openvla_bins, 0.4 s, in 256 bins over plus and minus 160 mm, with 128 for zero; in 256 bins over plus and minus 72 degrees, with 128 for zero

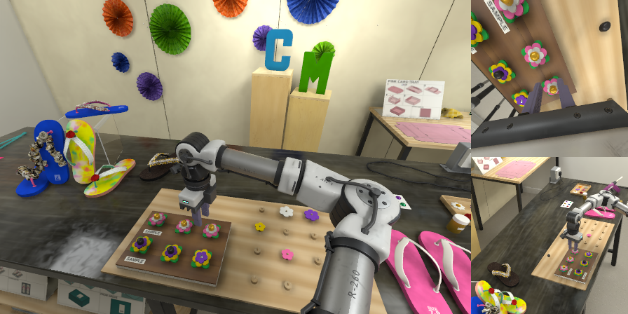R -97 172 607, 0 86 52, 40 -48 79, 30. Base. Camera 554, 0 -85 -53

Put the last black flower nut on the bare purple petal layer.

121 86 197 128 61 86 70 128 128 128
